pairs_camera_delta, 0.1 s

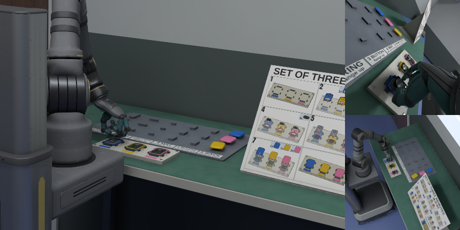R -164 63 1632, -6 97 25, 88 17 -45, 13, tips 14 21 91, 14 56 92, 5 37 55. Base. Camera 503, 6 -97 -25

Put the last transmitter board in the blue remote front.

position x=+0 y=+2 z=+2 rotation rx=+0.0 ry=-0.2 rz=-0.1 grip=-13 thumb thumb_x=+0 thumb_y=+3 thumb_z=-1 index index_x=+0 index_y=-5 index_z=-2 middle middle_x=+0 middle_y=+0 middle_z=+1
